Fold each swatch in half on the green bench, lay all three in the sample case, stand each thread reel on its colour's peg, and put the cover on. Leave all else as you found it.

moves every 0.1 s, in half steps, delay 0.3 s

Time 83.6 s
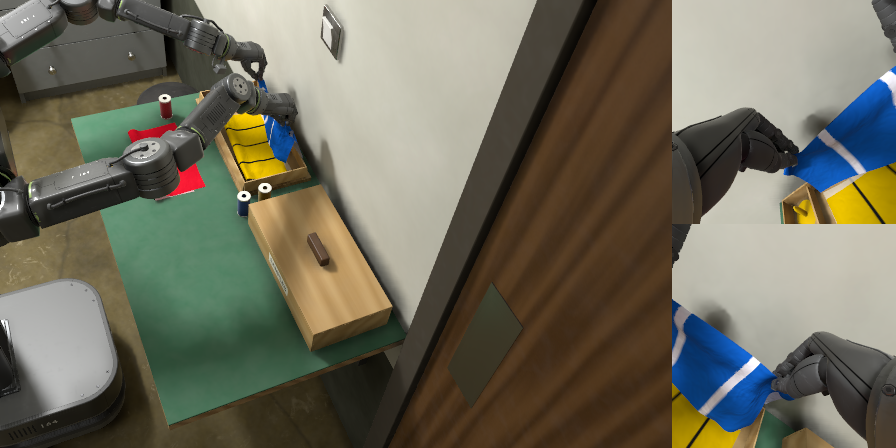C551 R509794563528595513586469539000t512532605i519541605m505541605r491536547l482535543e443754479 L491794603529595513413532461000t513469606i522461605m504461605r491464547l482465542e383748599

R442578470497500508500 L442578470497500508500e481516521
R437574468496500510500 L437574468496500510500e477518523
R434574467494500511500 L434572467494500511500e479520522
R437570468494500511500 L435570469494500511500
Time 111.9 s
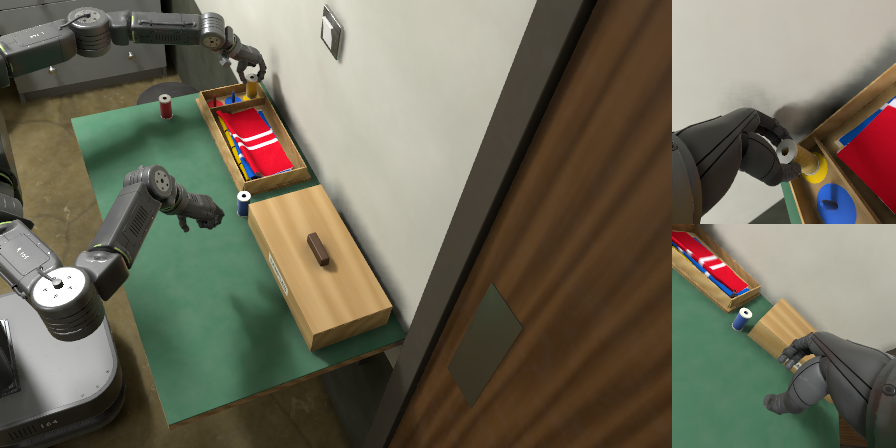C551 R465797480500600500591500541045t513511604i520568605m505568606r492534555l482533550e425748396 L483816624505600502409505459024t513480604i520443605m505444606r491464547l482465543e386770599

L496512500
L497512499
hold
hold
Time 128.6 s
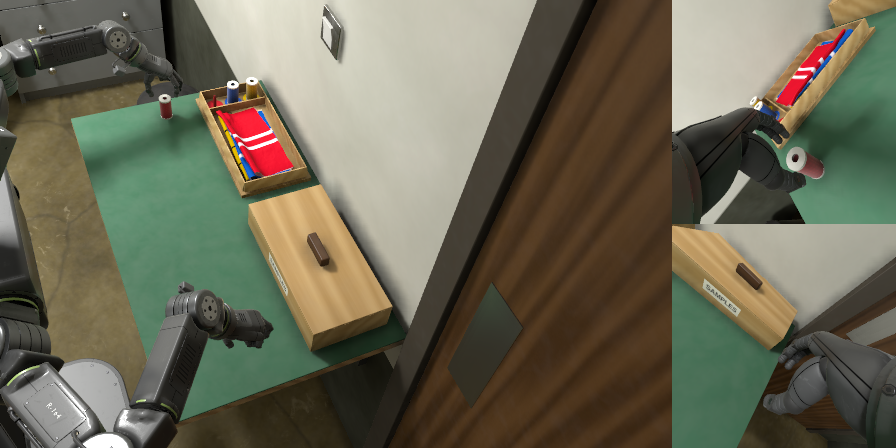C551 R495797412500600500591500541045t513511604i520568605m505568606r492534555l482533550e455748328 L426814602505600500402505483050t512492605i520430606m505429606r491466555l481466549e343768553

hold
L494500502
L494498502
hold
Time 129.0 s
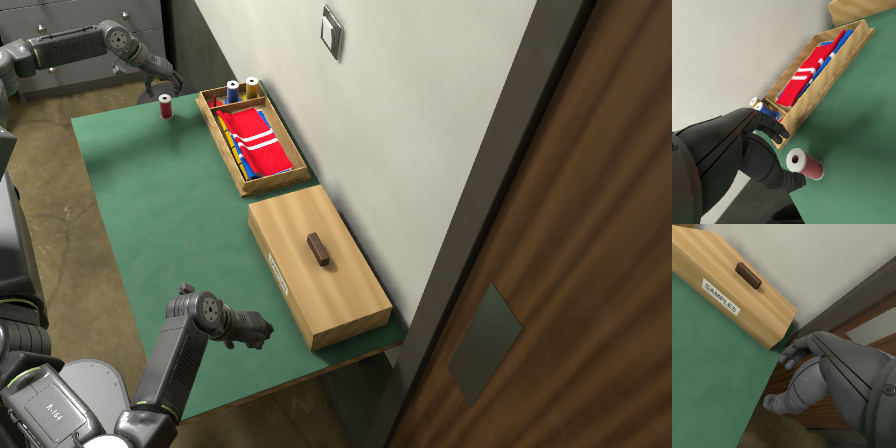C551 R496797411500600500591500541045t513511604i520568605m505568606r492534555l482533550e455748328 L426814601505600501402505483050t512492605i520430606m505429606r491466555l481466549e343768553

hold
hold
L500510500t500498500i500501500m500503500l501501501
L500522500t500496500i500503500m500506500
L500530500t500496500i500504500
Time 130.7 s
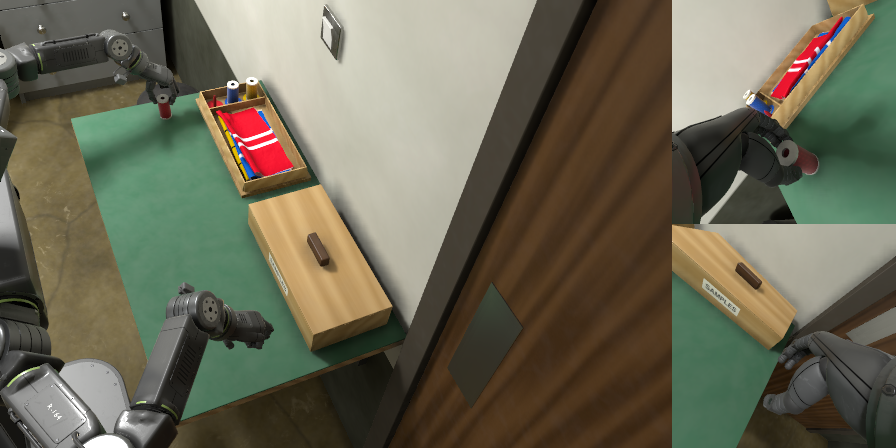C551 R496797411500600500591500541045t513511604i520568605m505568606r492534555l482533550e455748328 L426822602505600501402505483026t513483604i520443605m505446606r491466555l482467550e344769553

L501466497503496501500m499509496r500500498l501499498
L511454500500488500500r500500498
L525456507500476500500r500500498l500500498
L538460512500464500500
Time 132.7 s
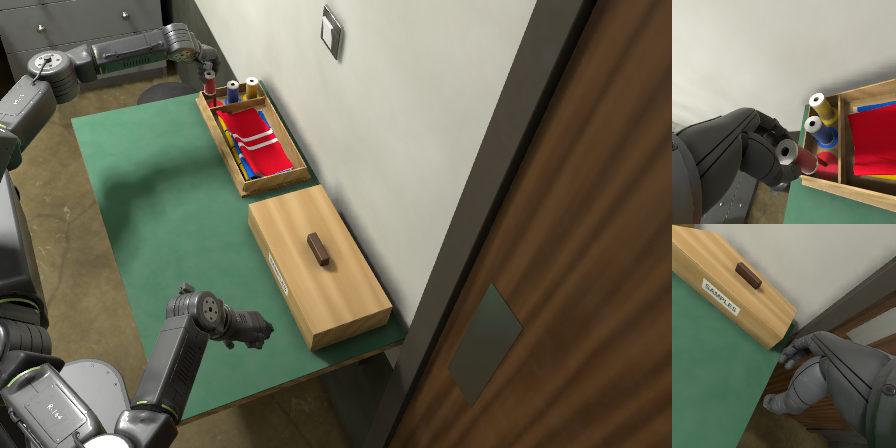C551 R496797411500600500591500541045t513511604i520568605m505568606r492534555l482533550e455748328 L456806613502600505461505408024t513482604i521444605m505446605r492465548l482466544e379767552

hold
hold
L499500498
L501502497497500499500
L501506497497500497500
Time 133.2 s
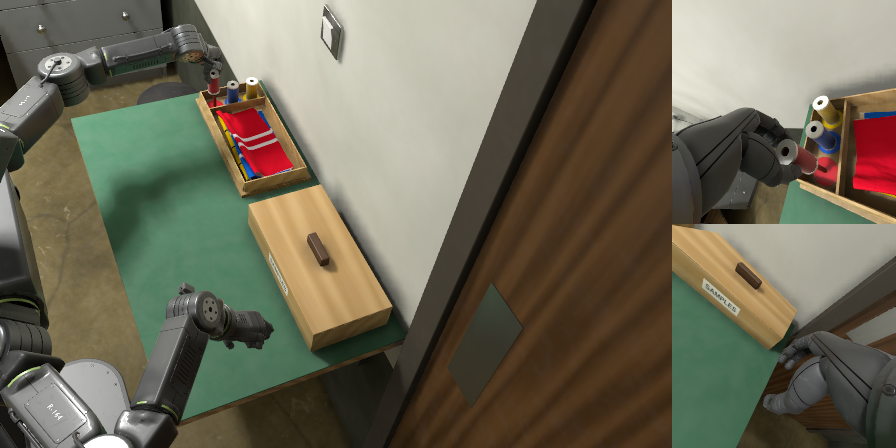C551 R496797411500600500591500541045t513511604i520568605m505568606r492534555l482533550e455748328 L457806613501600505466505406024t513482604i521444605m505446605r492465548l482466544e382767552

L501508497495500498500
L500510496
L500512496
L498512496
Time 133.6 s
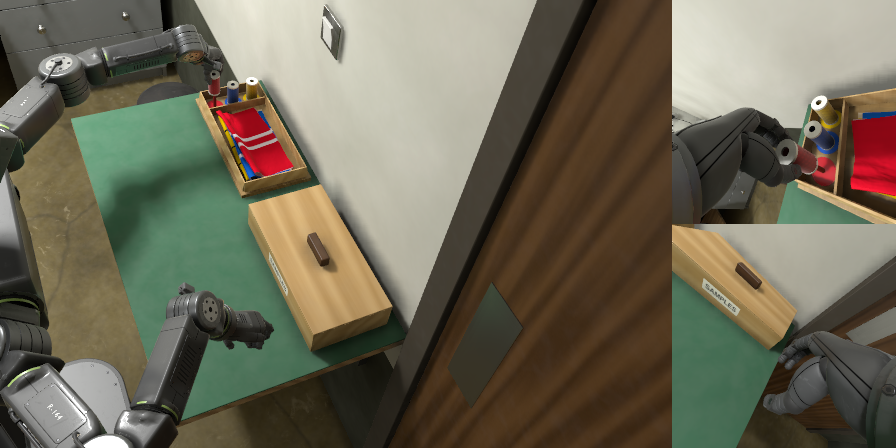C551 R496797411500600500591500541045t513511604i520568605m505568606r492534555l482533550e455748328 L458807613502600504466504406024t513482604i521444605m505446605r492465548l482466544e383768551

L497512499
L497512499i497511497r500499499l500499499
L497512499
L499510498
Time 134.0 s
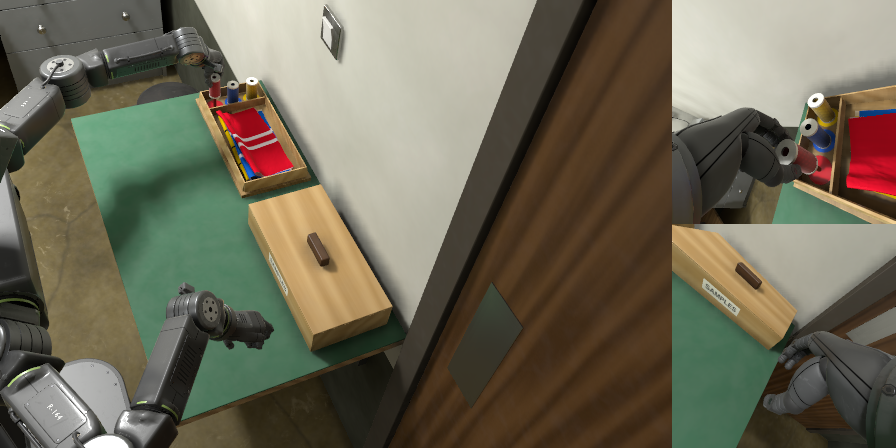C551 R496797411500600500591500541045t513511604i520568605m505568606r492534555l482533550e455748328 L458809613502600503466503406024t513482604i521444605m505446605r492465548l482466544e383768551

L499510498
L499510498
L497512499
L497512499
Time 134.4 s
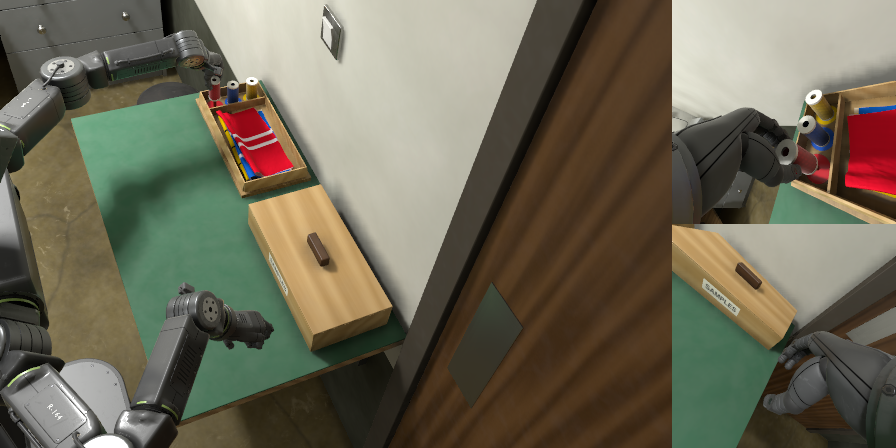C551 R496797411500600500591500541045t513511604i520568605m505568606r492534555l482533550e455748328 L458812613502600503466503406024t513482604i519443605m505446605r492465547l482465543e383769551

L497512499
L499510498
L499510498
L497510497
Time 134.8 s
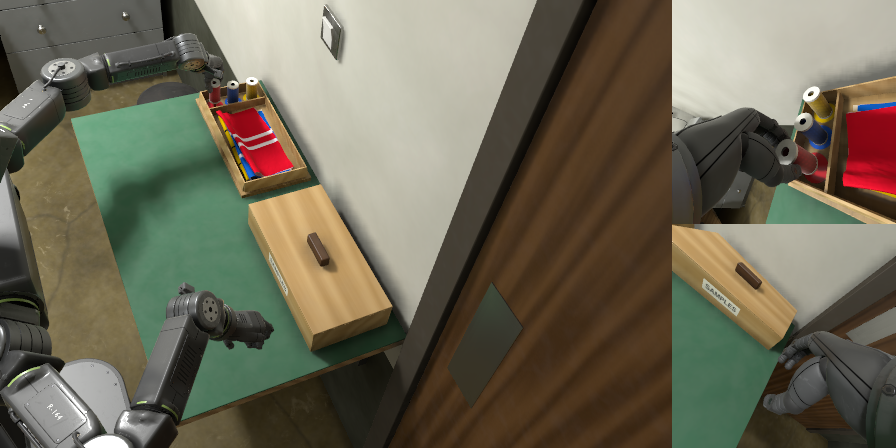C551 R496797411500600500591500541045t513511604i520568605m505568606r492534555l482533550e455748328 L458814613502600503466503406024t513482604i519443605m505446605r492465547l482465543e383770551

L497512497
L497512499
L499512498t500481495i499511497m501507498r500499500
L499510498
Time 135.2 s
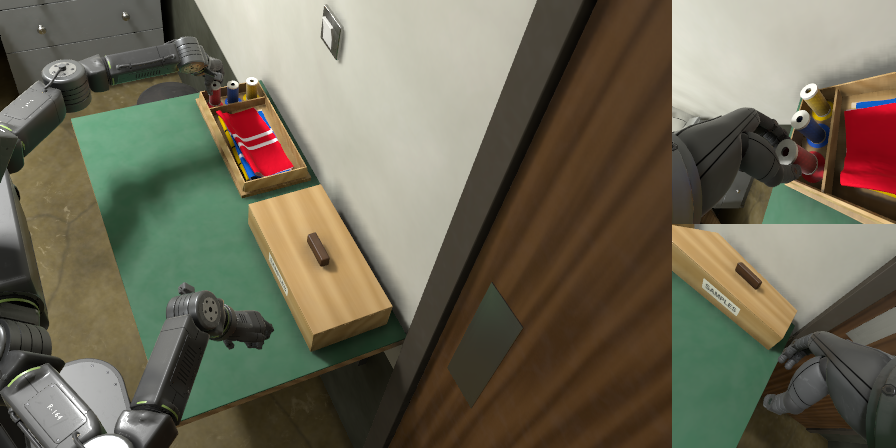C551 R496797411500600500591500541045t513511604i520568605m505568606r492534555l482533550e455748328 L458816613502600503466503406024t513482604i519443605m505446605r492465547l482465543e383771551

L497510499
L497508499t502482495i499510497
L497506499t502487497i499508498m499506498
Lt503487497
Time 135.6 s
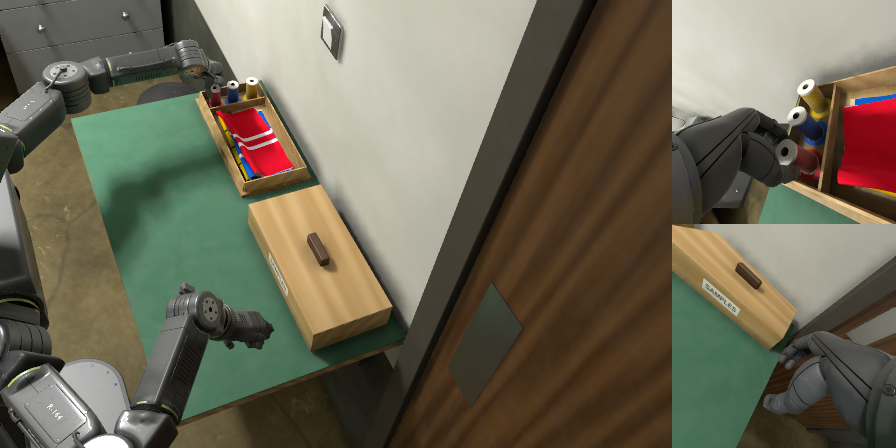C551 R496797411500600500591500541045t513511604i520568605m505568606r492534555l482533550e455748328 L458818613502600503466503406024t511481604i519443605m506445606r492464547l482465543e383772551

Lt503486497m499507497
Lt503483496i499510498m500508497
Lt503482495i499511497m500509496
Lt502483496i499510497m500508497
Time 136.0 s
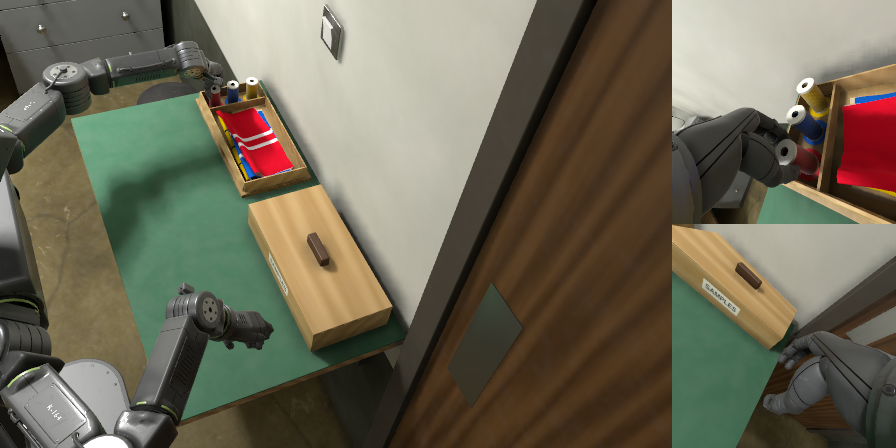C551 R496797411500600500591500541045t513511604i520568605m505568606r492534555l482533550e455748328 L458819613502600503466503406025t512482604i519443605m505445606r492464547l482465543e384773551

Lt501492499i499504499m500504499
L499498498t500501500i500499500m499500500
L499484498t500501500i500499500m500499500
L499464498t500502500i500498500m500498500
L501442493500502500500t500502500i500498500m500497500
L504428483500504500500t500503500i500496500m500496500
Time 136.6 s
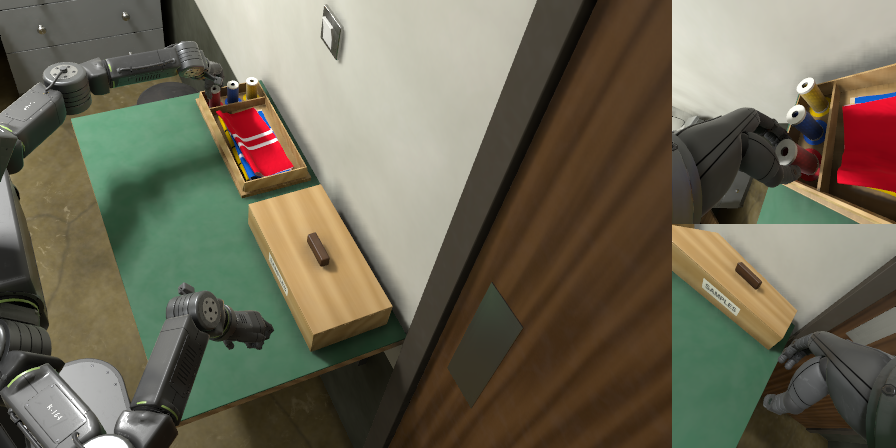C551 R496797411500600500591500541045t513511604i520568605m505568606r492534555l482533550e455748328 L458819613502600503466503406027t512483604i520442606m505445606r492464547l482465543e384773551

L522440454500510500500t501506500i500492500m500490500r500502502l500501503e494474502
L543462421499518498500t501504500r500503503l501502504e494482502
L559482393500524500500t501502500i500496500m500494499r500501504l501503504
L567492380500528500500r500500503l500501504
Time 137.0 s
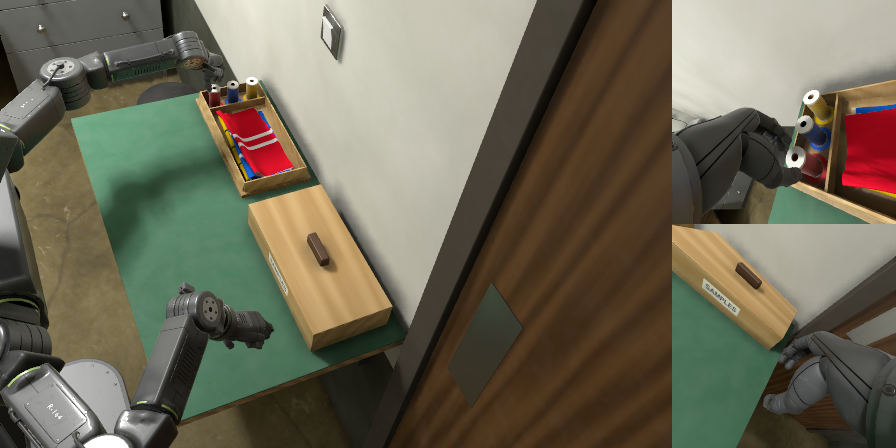C551 R495797411500600500591500541045t513511604i520568605m505568606r492534555l482533550e455748328 L459809610502600503464503407035t512486604i520437606m505439606r492464547l482465543e383769551

L567496376500528500500r500500502
L568496373500528500500r500500502l500500502
L568496373499528498500
L569496375499530498500r500500502l501500501e542498486
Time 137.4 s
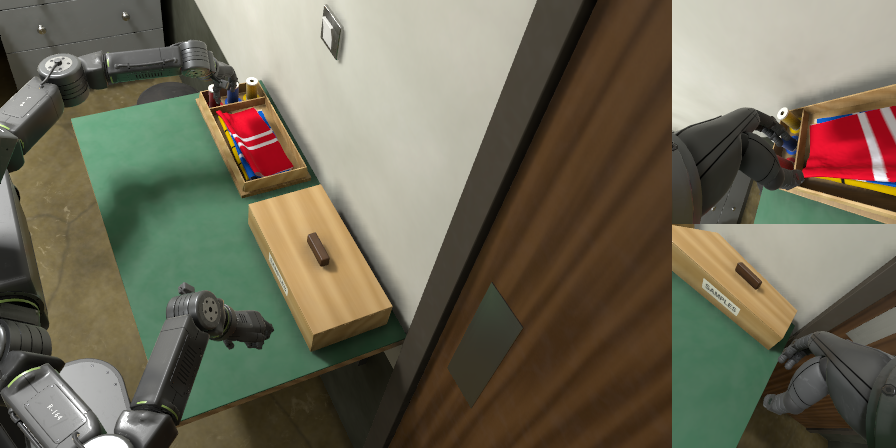C551 R496797411500600500591500541045t513511604i520568605m505568606r492534555l482533550e455748328 L470806591503600503450504413042t513489604i520433606m505434605r492466552l482467548e383768551

L569496375499530498500e545498483
L567496376500528500500r500500502e554494479
L567496376500528500500
L567494376500528500500
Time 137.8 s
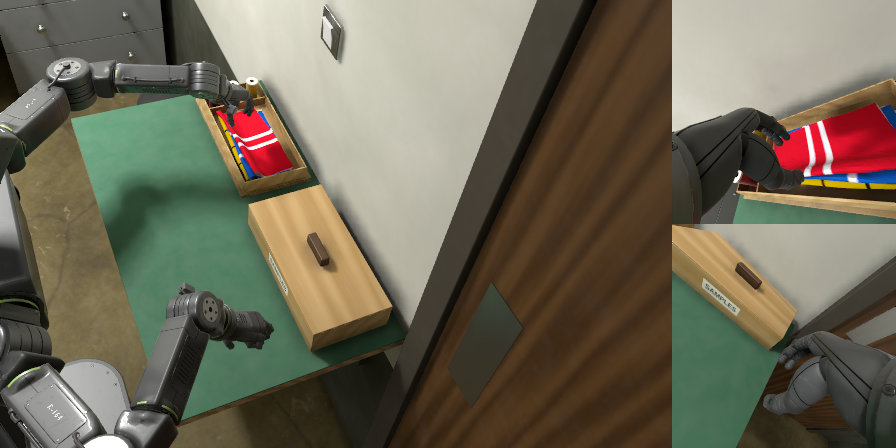C551 R496797411500600500591500541045t513511604i520568605m505568606r492534555l482533550e455748328 L482806569504600503436504423042t513489604i520433606m505434605r492466554l482467549e389768549

L567494376500528500500
L567496376500528500500
L567496376499528498500e566498457
L567496376499530498500
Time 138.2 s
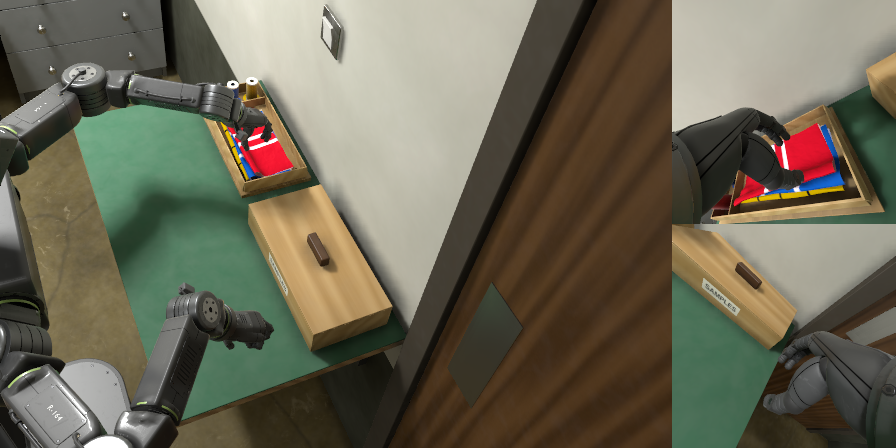C551 R496797411500600500591500541045t513511604i520568605m505568606r492534555l482533550e455749328 L494805548504600502424504435042t513489604i520433606m505434605r492466555l482467550e399768544

L568496378499530498500
L568496378500528500500
L568496378500528500500
L567496376499528498500e570494425
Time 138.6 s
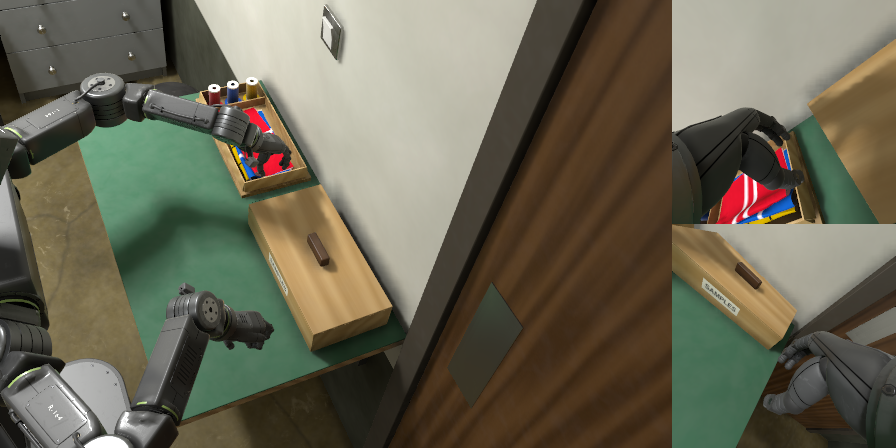C551 R496797411500600500591500541045t513511604i520568605m505568606r492534555l482533550e455748328 L505805526504600502414505449042t513489604i520433606m505434605r492466555l482467550e410768536

L567496376499528498500
L565496377501528497500
L565496381501528497500
L561496387501526497500
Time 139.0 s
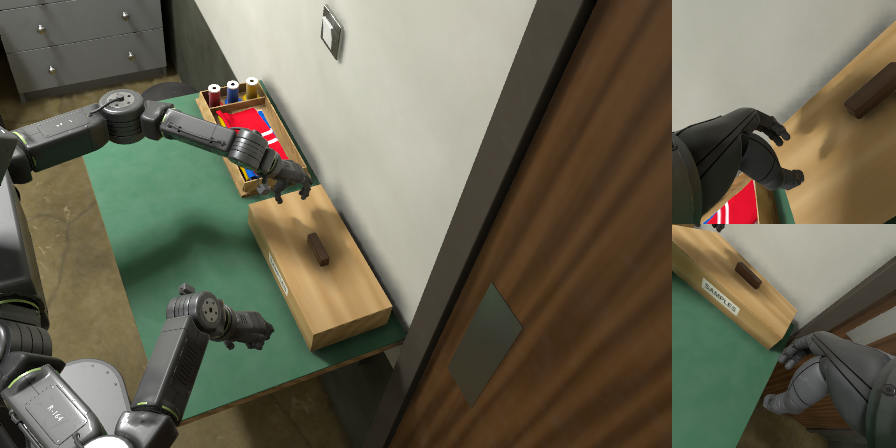C551 R496798411500600500591500541045t513511604i520568605m505568606r492534555l482533550e455749328 L517805505504600501407504464042t513489604i520433606m505434605r492466555l482467550e422767523

L551498405499522498500
L538498425499518498500
L522498456
L510498478
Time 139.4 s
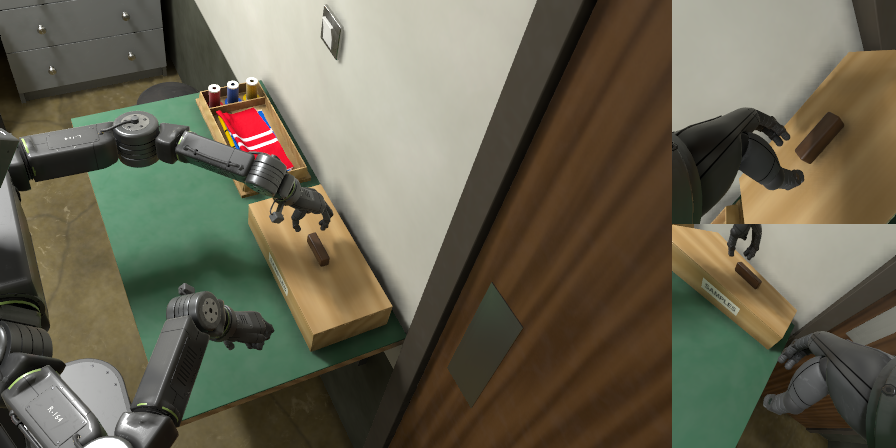C551 R496797411500600500591500541045t513511604i520568605m505568606r492534555l482533550e455749328 L527804487504600501403505478042t513489604i520433606m505434605r492466555l482467550e430767510

hold
hold
hold
hold
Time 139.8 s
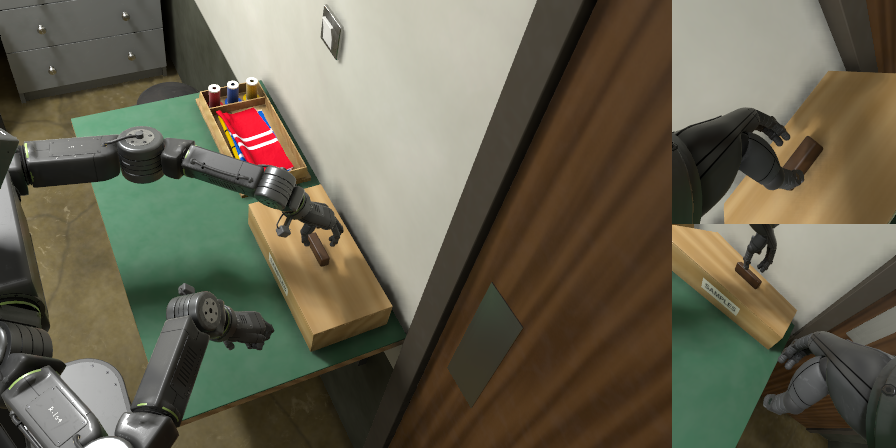C551 R496797411500600500591500541045t513511604i520568605m505568606r492534555l482533550e455749328 L531804479505600500401505484042t513489604i520433606m505434605r492466555l482467550e434767499

hold
L495498504
hold
hold
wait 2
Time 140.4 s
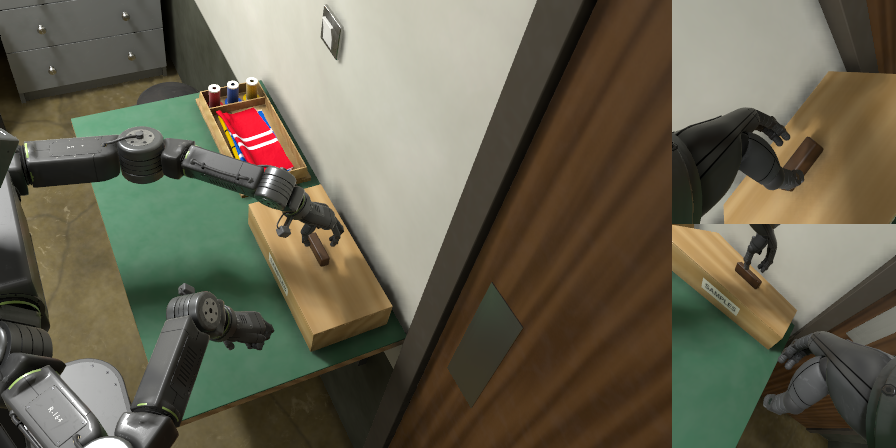C551 R496797411500600500591500541045t513511604i520568605m505568606r492534555l482533550e455749328 L531804479505600500401505484042t513489604i520433606m505434605r492466555l482467550e434767499

Lt500501500i500498500m500499500r500500501
Lt500506501i500492501m500495501r500502507l500501502
Lt500514500i499485500m499487501r499498525l501503515
Lt500519499i498484499m498481500r496472544l498488535
Lt500516498i498486498m498482499r496451540l494459538
Li499491498r497451522l493448523
Lr501466503l494457503
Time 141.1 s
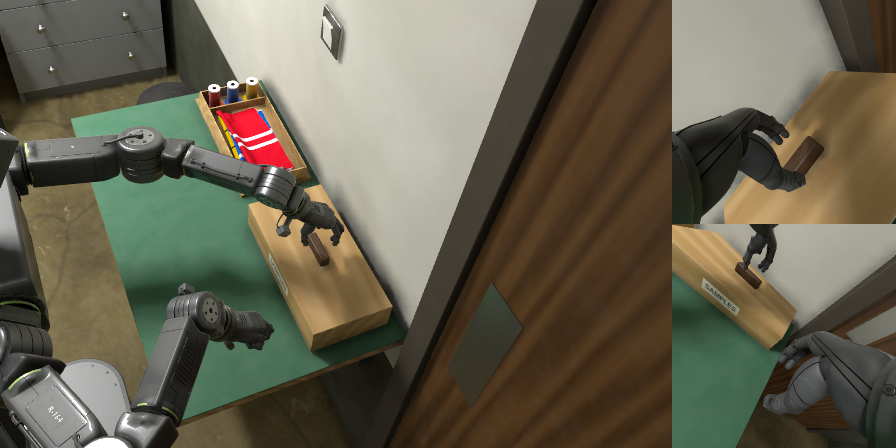C551 R496797411500600500591500541045t513511604i520568605m505568606r492534555l482533550e455749328 L531804479505600500401505484061t512497605i519422606m505425606r492468571l483470558e434767499

Ll500481495
Lt500501500r501493499l500491495
hold
L496506502t500490501i500504500m500506500r500505500l500505502
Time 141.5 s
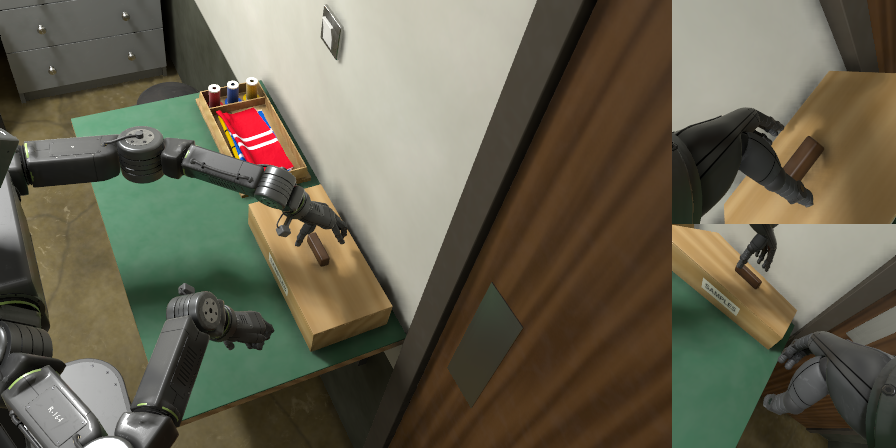C551 R496797411500600500591500541045t513511604i520568605m505568606r492534555l482533550e455749328 L531804479505600500401505484081t512510603i518412605m503411605r488417603l476421590e434767499

L496520502502500499500t500491501i500504500r500505500l500505503
L496530502t500495501i500503500m500506500l500505502
L496534502t500495500i500499499m500506500r500504500l500505502
L496532502t500495500i500497498m500506500r500504500
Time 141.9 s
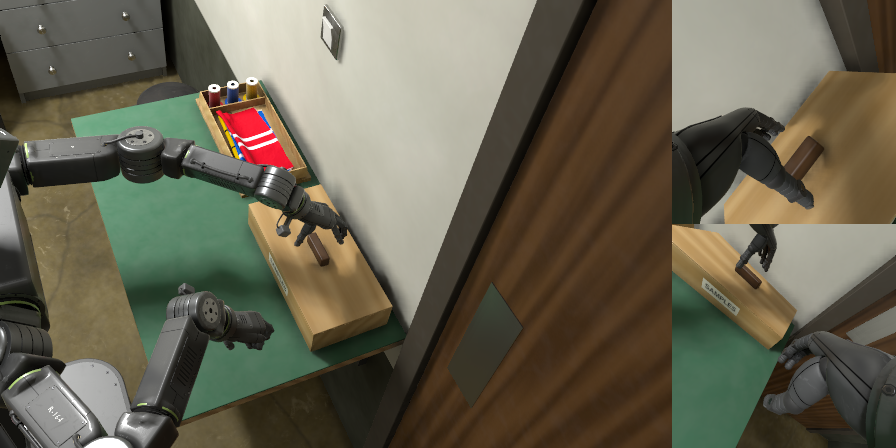C551 R496797411500600500591500541045t513511604i520568605m505568606r492534555l482533550e455749328 L531805479505600500401505484078t512506604i518417606m503413605r489413602l477419589e434768499

L494526502t500496500i500495498m500506500r500504500l500508501e501510497
L496516502t500495500i500492498m500505500r500504500l500505500e500504496
L496508502t500495500m500505500r500504500l500503500e502500495
Lm500505500r500504500l500503500
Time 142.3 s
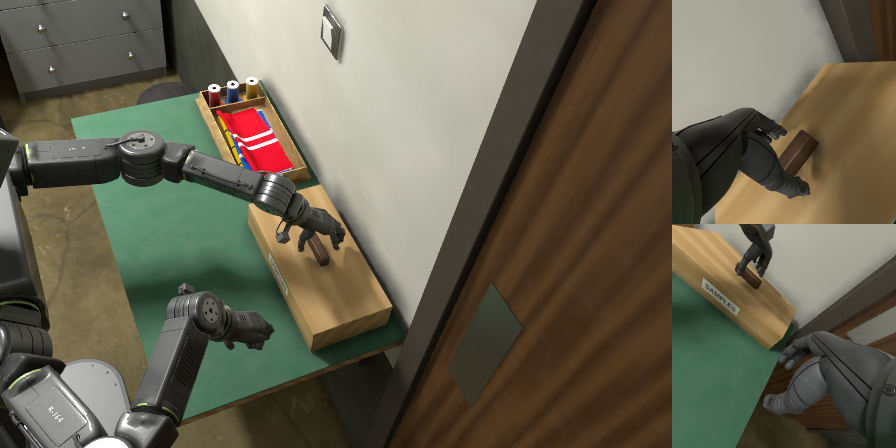C551 R496797411500600500591500541045t513511604i520568605m505568606r492534555l482533550e455749328 L531811479505600501401505484065t513499605i517421607m503421605r489419602l477425592e434771499

Lt500496500m500505500r500504500l500505500
Lt500496500m500505500r500505500l500504500
Lt500496500m500505500r500505500l500503500
Lt500496500m500505500r500505500l500504500
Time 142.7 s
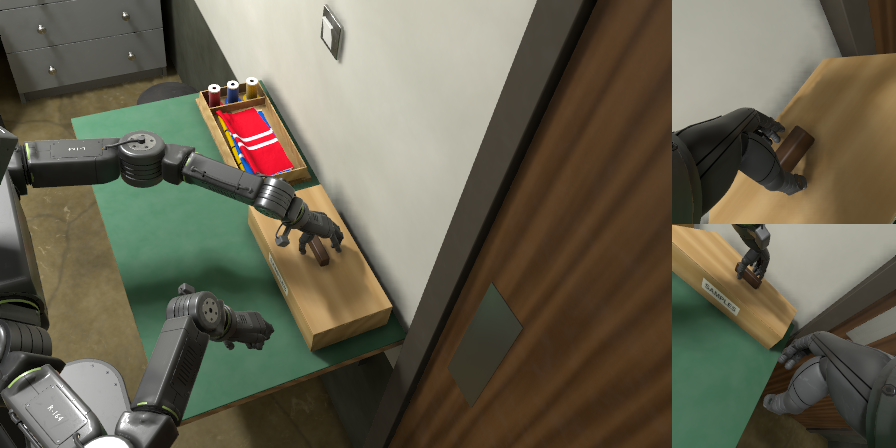C551 R496797411500600500591500541045t513511604i520568605m505568606r492534555l482533550e455748328 L531812479505600501401505484062t513494605i517414605m503426605r490423602l477430592e434770499

Lt500496500m500505500r500505500
Lt500496500m500505500r500505500l500503500
Lt500496500m500505500r500505500l500504500
Lt500497500m500505500r500505500l500504500
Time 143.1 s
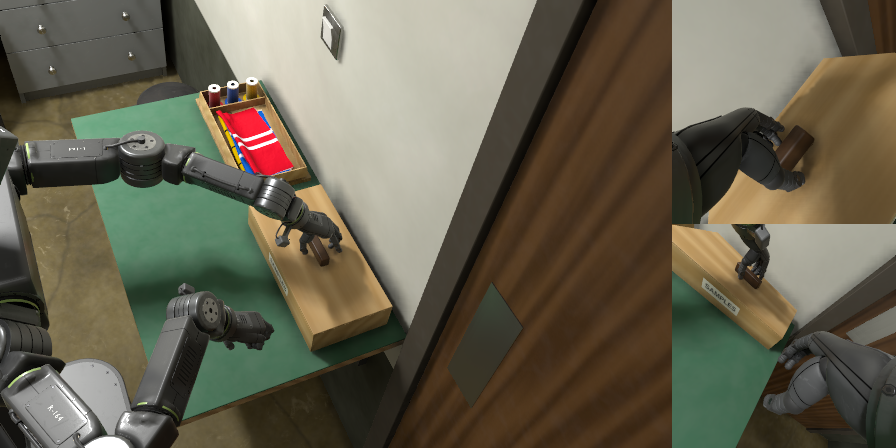C551 R496797411500600500591500541045t513511604i520568605m505568606r492534555l482533550e455748328 L531812479505600501401505484054t513490605i517413605m503433605r490429602l477437592e434770499

Lt500497500m500505500r500505500l500504500
Lt500497500m500505500r500505500l500505500
Lt500496500m500504500r500505500l500505500
Lm500504500r500505500l500506500
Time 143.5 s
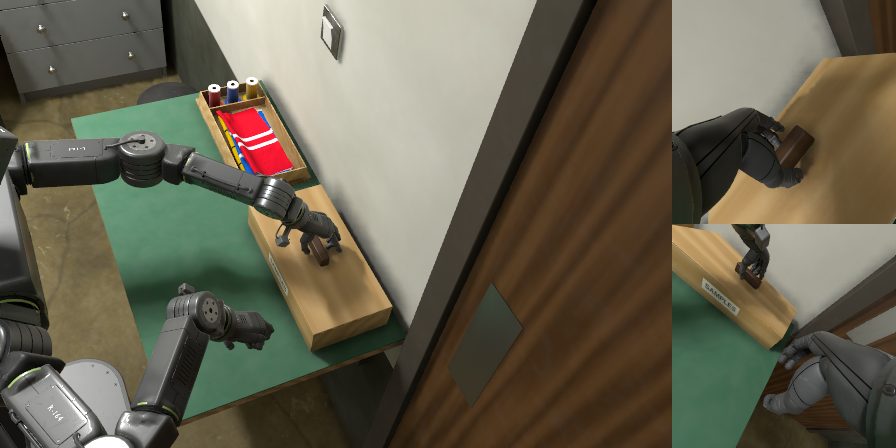C551 R496797411500600500591500541045t513511604i520568605m505568606r492534555l482533550e455748328 L531812479505600501401505484047t513485605i517413605m503439605r490435602l477441592e434770499

Lt500496500m500505500r500505500l500506500
Lt500496500r500505500l500506500
Lt500496500m500505500r500506500l500506500
Lt500496500m500501500r500506500l500506500
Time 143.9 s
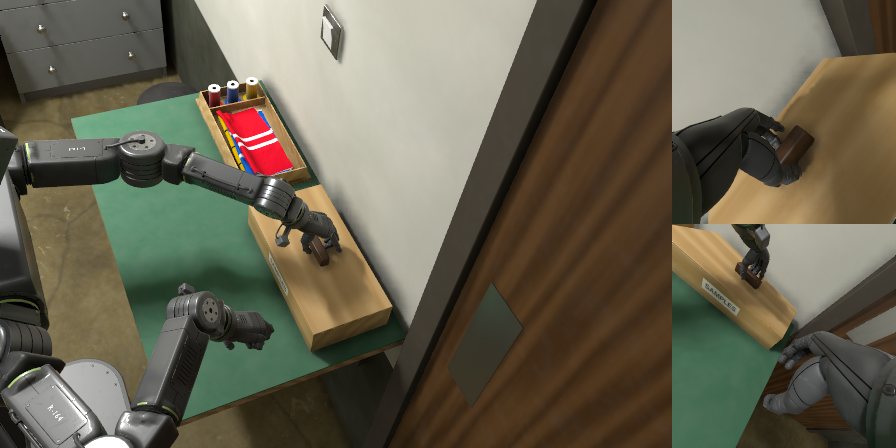C551 R496797411500600500591500541045t513511604i520568605m505568606r492534555l482533550e455748328 L531812479505600501401505484040t513482605i517413605m503444605r490441602l477447592e434770499

Lt500496500m500499500r500506500
Lt500497499i500501500m500502499r500490500l499491501
Lt501491497i500505501m500504498r500487500l501479499
Lt501484495i500508502m500506498
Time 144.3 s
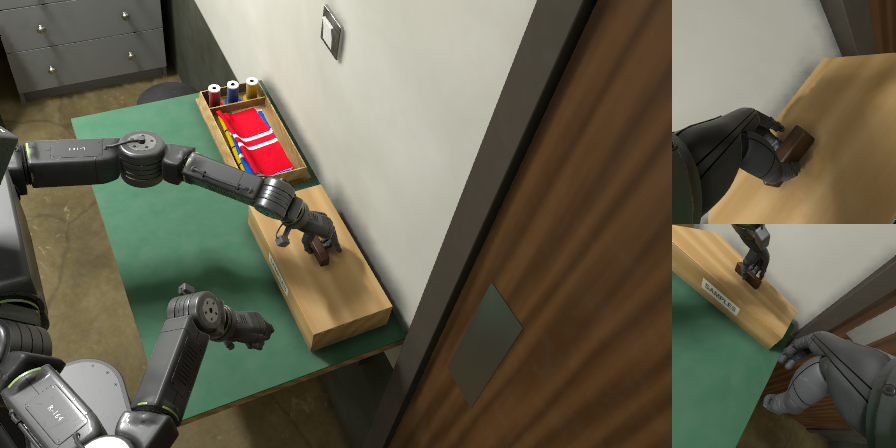C551 R496797411500600500591500541045t513511604i520568605m505568606r492534555l482533550e455748328 L531812479505600501401505484035t513478605i517413605m503447606r490448602l476454592e434770499

Lt501483495i500508502
Lm500506498
Li500504501m501508497
Li500503500m501511496r500501500l500502500
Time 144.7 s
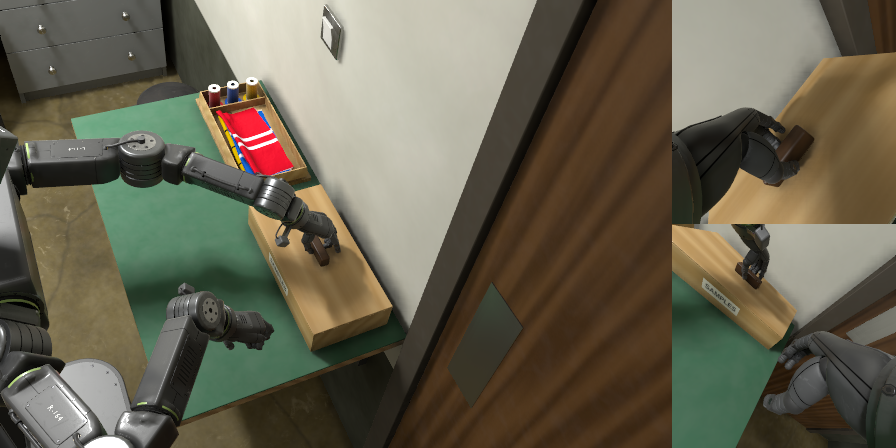C551 R496797411500600500591500541045t513511604i520568605m505568606r492534555l482533550e455748328 L531812479505600501401505484030t513475604i517419606m503446605r490437603l477436592e434770499

hold
hold
hold
L496496500t500490497m500509497
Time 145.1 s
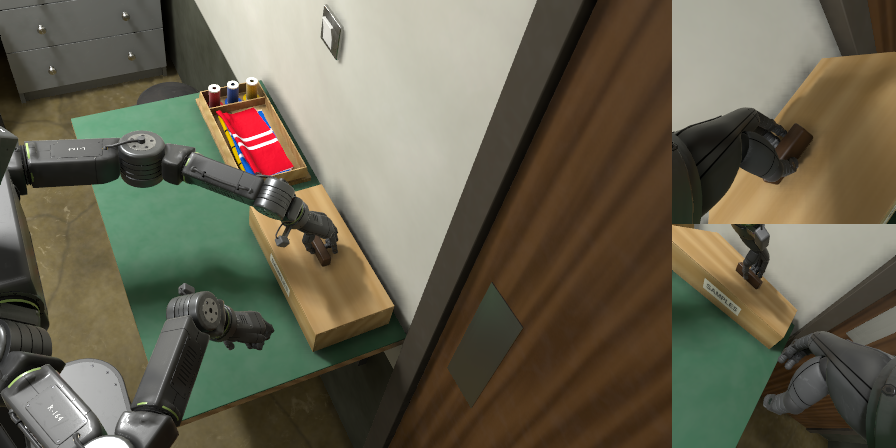C551 R496797411500600500591500541045t513511604i520568605m505568606r492534555l482533550e455748328 L531812479505600501401506484025t513473604i517425608m504445606r490436602l477435591e434770499

Lt500497499m500503499
Lt500501500m500499500r500499500l500499500
L496492502t500501500i500499500r500498500l500498500
L496480500t500502500i500498500m500498500r500497500l500497500
L496466500t500502500i500497500m500498500r500497500l500497500
L497456499498500501500t500508500i500495499m500493499r500494500l501496500
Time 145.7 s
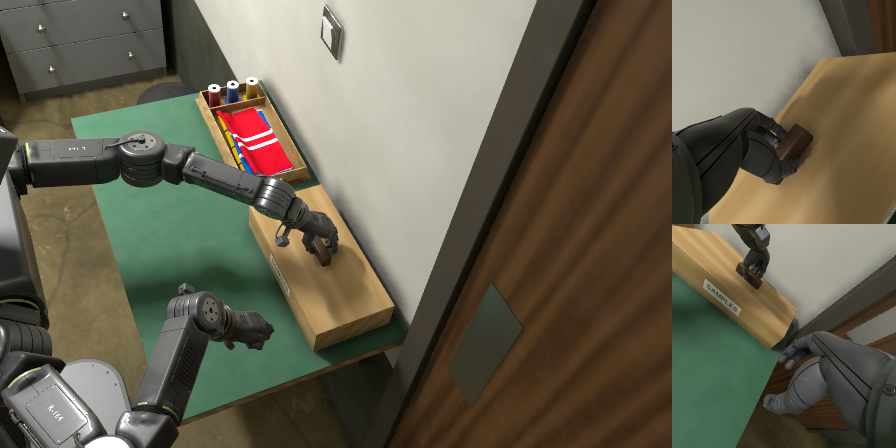C551 R496797411500600500591500541045t513511604i520568605m505568606r492534555l482533550e455748328 L531812479505600501401506484027t514475604i517425607m503444606r490437602l477436591e434770499

L497454499t499519501i500492499m500487500r500490500l501492500
L497468499t499524501i500491498m500482500r500486500l500489499e502476495
Lt499524500i500492498m500478500r500486499l500488497e502484495
L496492502t500516499m500483499r500489499l499491497
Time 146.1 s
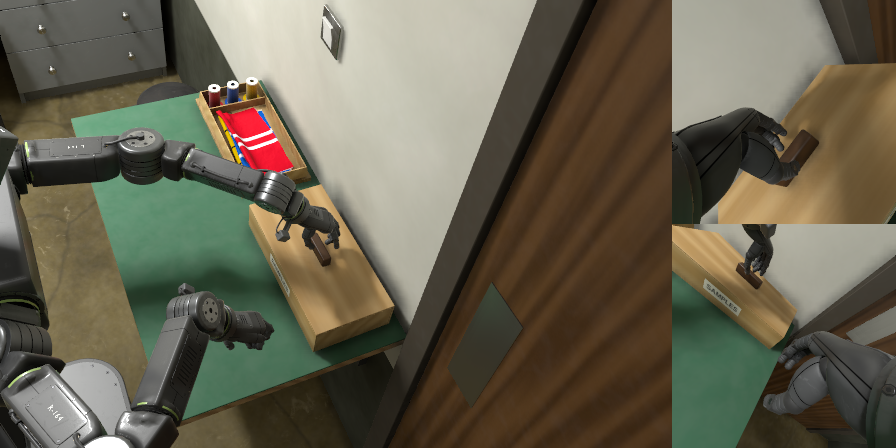C551 R496797411500600500591500541045t513511604i520568605m505568606r492534555l482533550e455748328 L531806479505600500401505484042t513483604i517420607m503437606r490430603l477429592e434767499

Li500498499r500493500l499493497
hold
Lr500499500
L496506502t500494500i500504500m500505500r500504500l500504502
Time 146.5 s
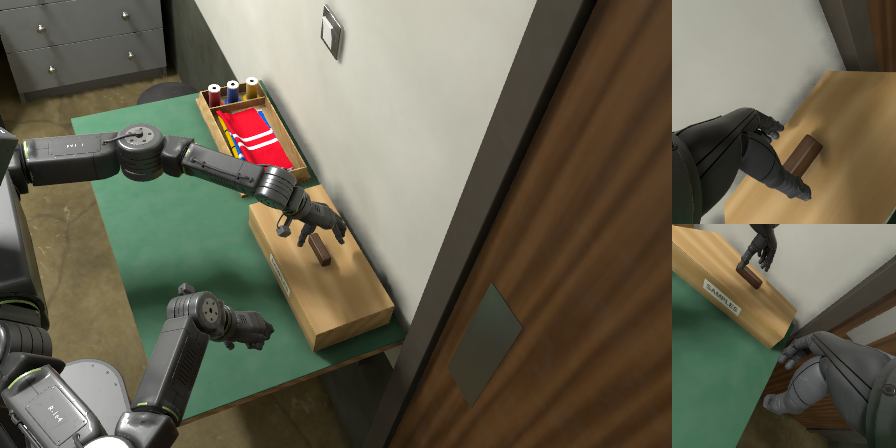C551 R496797411500600500591500541045t513511604i520568605m505568606r492534555l482533550e455748328 L531804479505600500401505484079t512506605i517412605m503416606r489416602l477418589e434765499

L498520501i500503500l500504502
L498532501i500501499m500505500r500505500
L498536501502498499500t500495500i500498499m500505500r500505500l501504502
L498534501t500495500i501497498m500505500r500505500l501504502
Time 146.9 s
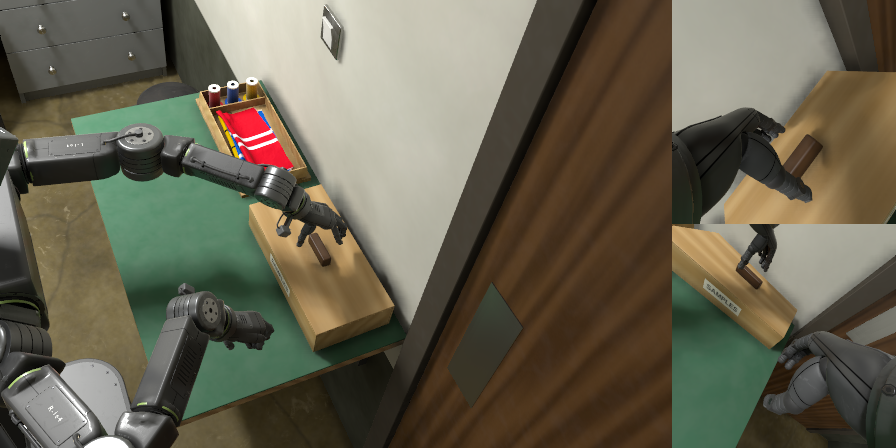C551 R496797411500600500591500541045t513511604i520568605m505568606r492534555l482533550e455748328 L531805479505600500401505484071t513502605i517419607m503418605r489416602l476418589e434766499

L498526501t500494500i501496498m500505500r500505500l500504502
L496518502500500500500t500495500i500492498m500505500r500505500l500504501
L496508500t500495500i500492498m500505500r500505500l500505501
Lt500495500m500505500r500505500l500506500
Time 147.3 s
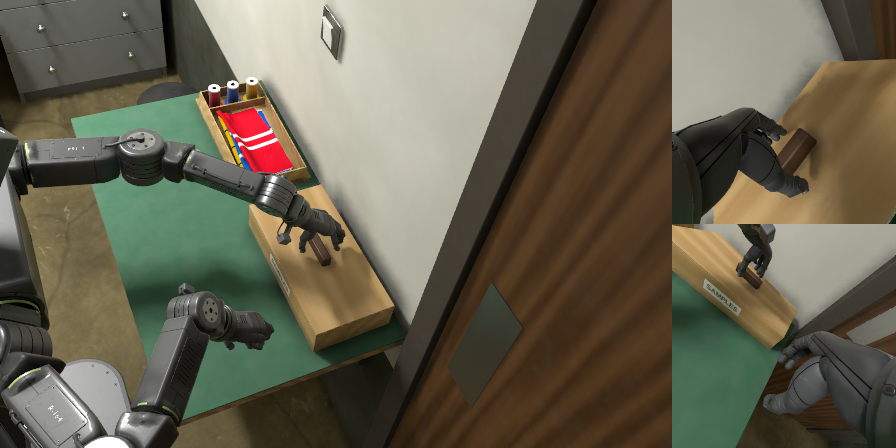C551 R496797411500600500591500541045t513511604i520568605m505568606r492534555l482533550e455748328 L532811479505600501402505483063t513498604i517421607m503423605r490422602l477422591e434768498

Lt500495500m500505500r500505500l500505500
Lt500496500m500505500r500505500l500505500
Lt500496500m500505500r500505500l500505500
Lt500496500m500505500r500505500l500505500
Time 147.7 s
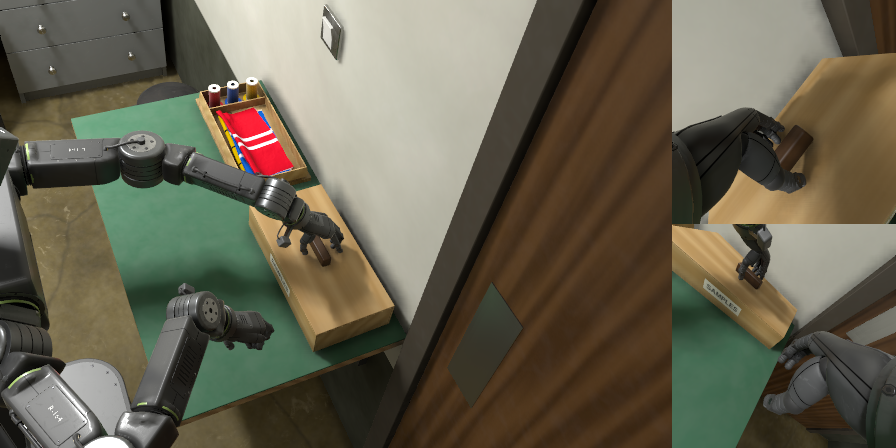C551 R496797411500600500591500541045t513511604i520568605m505568606r492534555l482533550e455748328 L532812479505600501402505483057t513491604i518413605m503429605r490428602l477430592e434769498

Lm500505500r500505500l500505500
Lt500497500m500505500r500505500l500505500
Lt500497500m500505500r500505500l500505500
Lt500497500m500505500r500505500l500505500
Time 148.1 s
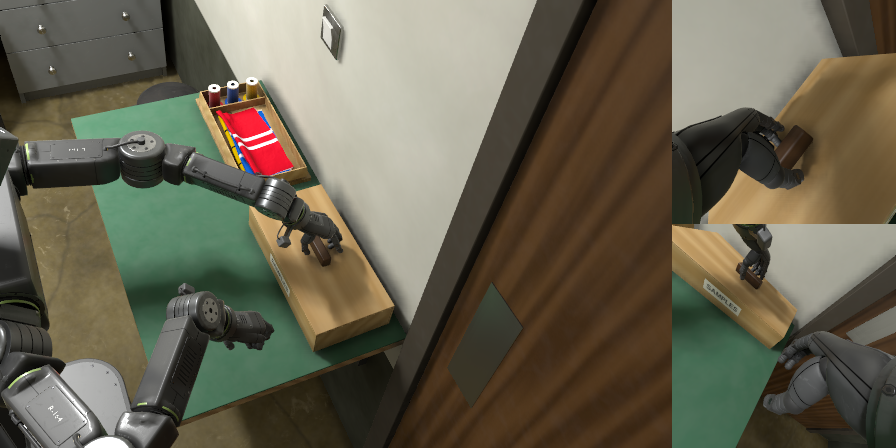C551 R496797411500600500591500541045t513511604i520568605m505568606r492534555l482533550e455748328 L532812479505600501402505483051t513487604i518413605m503435605r490434602l477435592e434769498

Lt500497500m500505500r500505500l500505500
Lt500497500m500505500r500505500l500505500
Lt500497500m500505500r500505500l500505500
Lt500496500m500505500r500505500l500505500
